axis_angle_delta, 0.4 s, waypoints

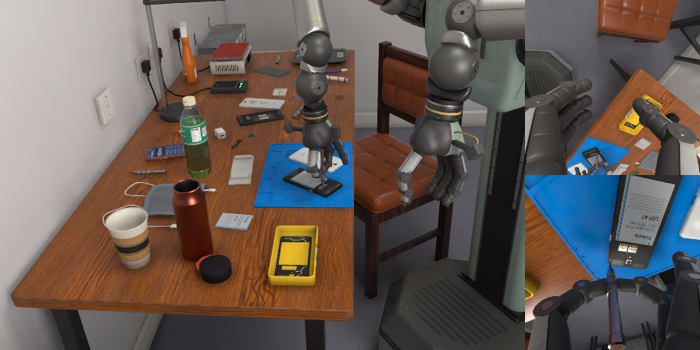R 458 -97 66, -6 8 -100, -82 -57 0, 5, tips 0 -13 129, 23 81 144, 0 10 131, -23 81 144. L 472 292 217, 18 0 -98, 98 -2 18, 52, tips 0 36 145, 23 -34 146, 0 -34 146, -23 -34 146. Base. Camera 1056 971 770, -33 -80 -49, -90 42 -8

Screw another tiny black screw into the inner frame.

right position: 0.4 -0.2 0.0; rotation: 0.00 0.00 1.00 54.0; gripper: 0.0; thumb: 0.0 2.1 -1.6; index: 0.0 0.1 0.0; middle: 0.0 -3.3 -3.1; ring: 0.0 0.1 0.0
left position: -0.1 0.0 0.0; gripper: 5.3; thumb: 0.0 0.0 0.0; index: 0.0 0.0 0.0; middle: 0.0 0.0 0.0; ring: 0.0 0.0 0.0
base: 0.0 0.0 0.0
